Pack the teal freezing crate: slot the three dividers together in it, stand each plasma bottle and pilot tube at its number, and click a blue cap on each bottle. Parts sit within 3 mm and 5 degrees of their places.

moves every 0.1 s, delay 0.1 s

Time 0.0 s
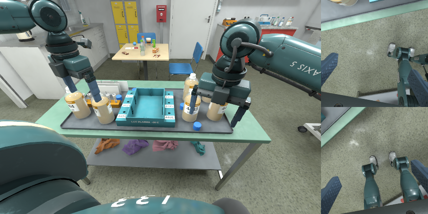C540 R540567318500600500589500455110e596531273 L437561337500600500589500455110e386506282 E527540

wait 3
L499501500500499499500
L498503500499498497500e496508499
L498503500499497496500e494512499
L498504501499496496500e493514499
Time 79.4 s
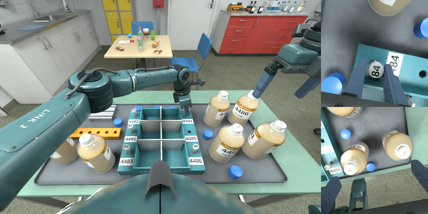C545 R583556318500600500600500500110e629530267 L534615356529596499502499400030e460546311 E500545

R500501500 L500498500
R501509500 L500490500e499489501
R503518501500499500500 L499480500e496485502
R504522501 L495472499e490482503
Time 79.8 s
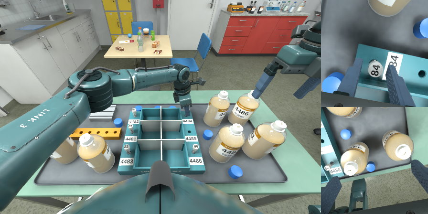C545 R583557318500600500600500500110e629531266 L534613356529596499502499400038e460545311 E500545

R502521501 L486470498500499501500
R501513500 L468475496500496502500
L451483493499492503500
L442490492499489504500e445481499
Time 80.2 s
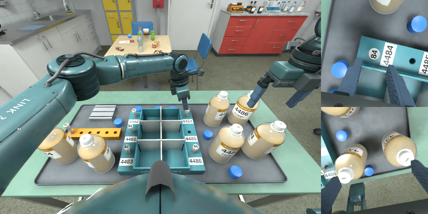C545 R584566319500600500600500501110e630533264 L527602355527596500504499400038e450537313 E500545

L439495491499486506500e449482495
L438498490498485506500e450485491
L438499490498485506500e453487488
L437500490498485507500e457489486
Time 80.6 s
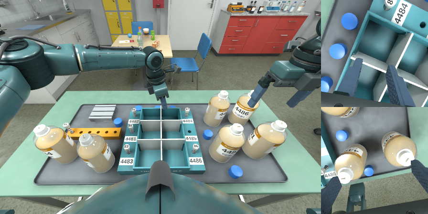C545 R584565319500600500600500501110e630533264 L498598350519598504526499404038e422527309 E500545

L437499490497485507500e458491483
L438498490497485506500e459491480
L438499490497484506500e461493478
L438499490497484506500e464496477
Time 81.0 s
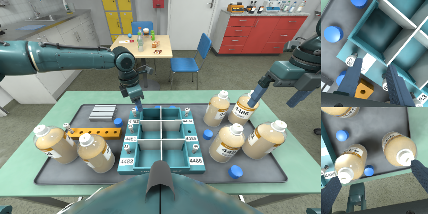C545 R584565319500600500600500501110e630533264 L474597346510599503545499411038e408524303 E500545

L438499490496485505500e465498475
L439499489495485505500e468498474
L439498489496485505500e471499474
L439498489496485505500e473501473
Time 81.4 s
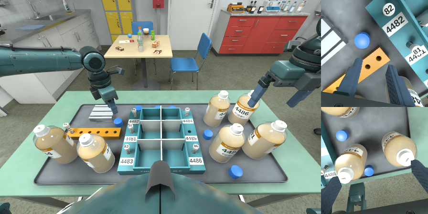C545 R584565319500600500600500501110e630533264 L447597341502600499565498424038e393523292 E500545

L439498489495485505500e476503474
L440500489495485504500e479505475
L440501489495486504500e481504475
L442505490496489503500
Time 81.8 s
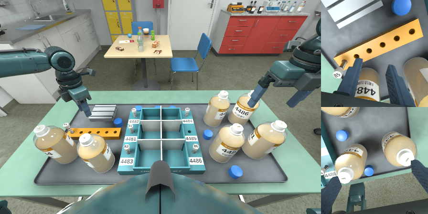C545 R584565319500600500600500501110e630533264 L421596336496600492580498440038e382524280 E500545

L448510491497492503500
L464515493
L481516497499498501500
L492510499
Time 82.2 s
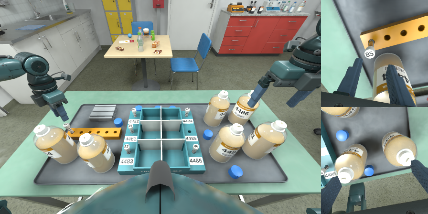C545 R584565319500600500600500501110e630533264 L399600332494599487587499451038e376528272 E500545

L498504500
hold
hold
hold
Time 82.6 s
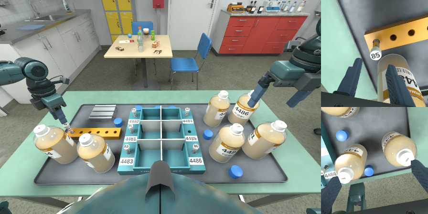C545 R584565319500600500600500501110e630533264 L397603332494599487588499452038e376529271 E500545

hold
L501499500
hold
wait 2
L500506500
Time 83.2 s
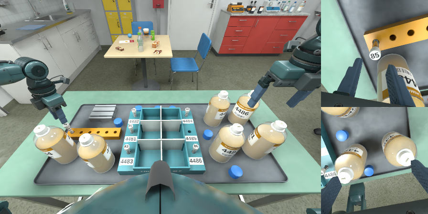C545 R584565319500600500600500501110e630533264 L397603332494599487588499452038e376529271 E500545

L501514500
L500521500
L500523500
L500521500e502503504
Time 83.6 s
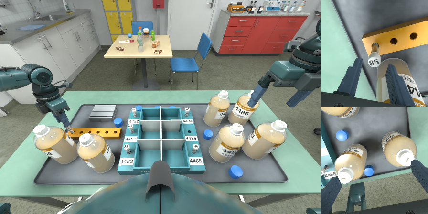C545 R584565319500600500600500501110e630533264 L397609332493599486588499452038e376531272 E500545

L500516500
hold
L500502500
hold
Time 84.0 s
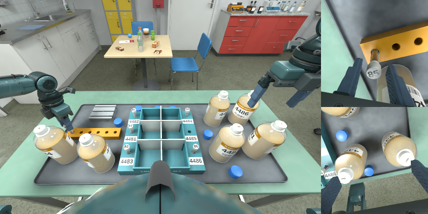C545 R584565319500600500600500501110e630533264 L397615332493599487588499452038e377532274 E500545

hold
L500500500500500500479
hold
hold
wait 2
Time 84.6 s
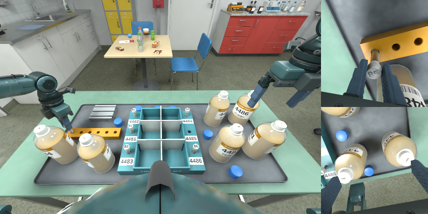C545 R584565319500600500600500501110e630533264 L397615332493599487588499452021e377532274 E500545

L500500500500500500495
L500495500
L500486500
L501476500
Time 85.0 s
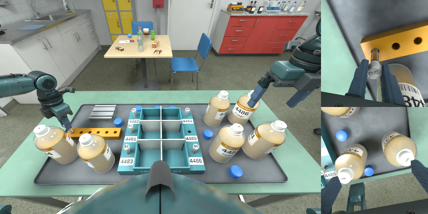C545 R584565319500600500600500501110e630533264 L397613332493599487588499452020e377532274 E500545

L502467500500501500500
L509459500500502500500
L521453500500504500500e503482500
L535458500500506500500
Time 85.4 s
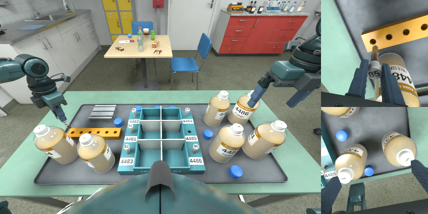C545 R584565319500600500600500501110e630533264 L400598332494599487586499450020e376528271 E500545

L548469499499508500500
R500500501 L555482499499510500500
L559492500500510500500e522488527
L560498499500510500500e526488529
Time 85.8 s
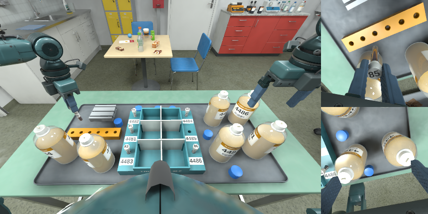C545 R584565319500600500600500501110e630533264 L422586332492599488579499439020e381521278 E500545

L561499499500510499500e529489529
L561500499500511499500e533492530
L561501500500511499500e537494530
L560500500500510500500e540496529
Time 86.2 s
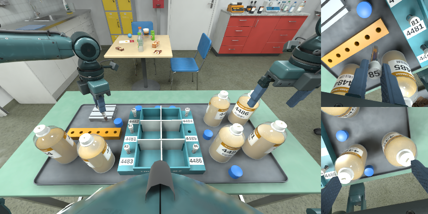C545 R584565319500600500600500501110e630533264 L448586332490599489568499427020e394517291 E500545

L560500499500510500500e544496527
L561500499500510499500e546497524
L560500500500510499500e548499521
L560500500500510500500e550501518
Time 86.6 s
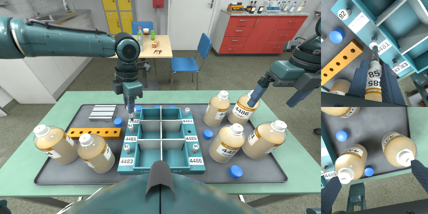C545 R584565319500600500600500501110e630533264 L475585332489599490557498418020e413515303 E500545

L560500499500511500500e553503515
L561500499500511499500e554503510
L561501499500510499500
L560502500501510500500
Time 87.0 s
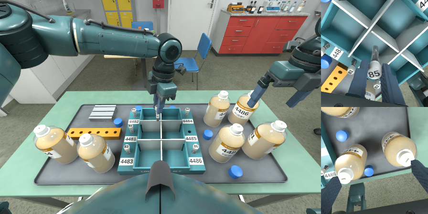C545 R584565319500600500600500501110e630533264 L501586331488599492542498409020e436516309 E500545

R500500500 L559506500501510500500
L555515500500509499500e555516495
L548526500500506499500
L535530500501504500500
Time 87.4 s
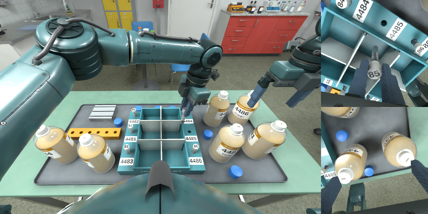C545 R584565319500600500600500501110e630533264 L526590331487599493530498405020e462522309 E500545

L518528500
L505519501
hold
hold
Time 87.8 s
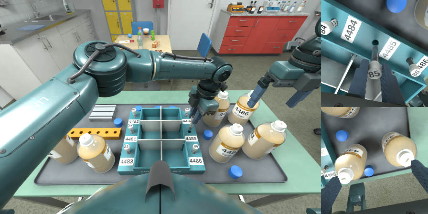C545 R584565319500600500600500501110e630533264 L533600331486599495527499404020e473530307 E500545

L500500501
hold
hold
hold
L500504500
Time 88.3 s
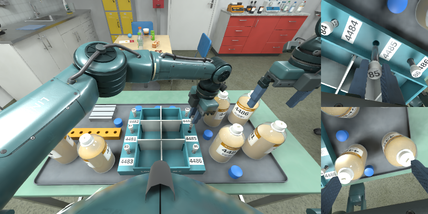C545 R584565319500600500600500501110e630533264 L533600331486599495527499404020e473530307 E500545

L500509500
L500513500
L500515500
L500520500
